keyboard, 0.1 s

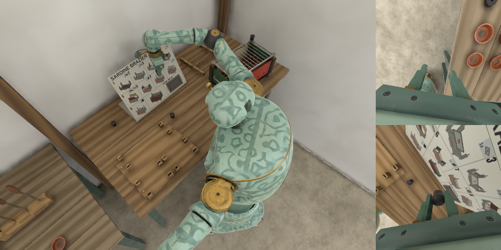R -192 879 880, 0 100 -1, -42 0 91, 26. L -434 966 -90, 0 100 0, -64 0 77, 51. Base. Camera 1912, -3 85 52, 100 4 0

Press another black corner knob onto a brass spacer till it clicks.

R> x26 B -2 -4 -3.1
